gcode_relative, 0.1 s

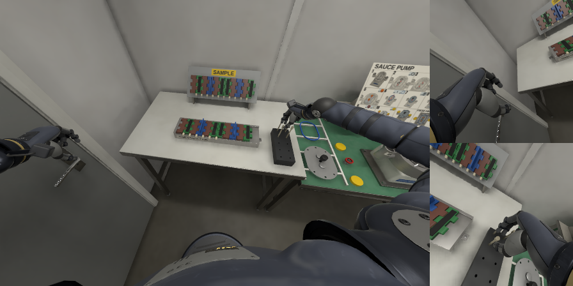R 570 -464 146, 6 16 -99, 94 -34 0, 23, tips 15 28 125, 24 66 126, 6 66 126, -10 40 66, -21 40 59. L 479 375 286, 26 0 -97, -97 0 -26, 29, tips 15 -17 125, 15 -77 125, 6 -44 74, -10 -40 66, -22 -39 60. Base. Head -11 52. Camera 124 -14 663, 60 -12 -79, -19 -98 0

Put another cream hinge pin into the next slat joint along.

T1 G91 G1 X0.0 Y0.1 Z-3.7 A0.3 B0.0 C0.0 S23.3
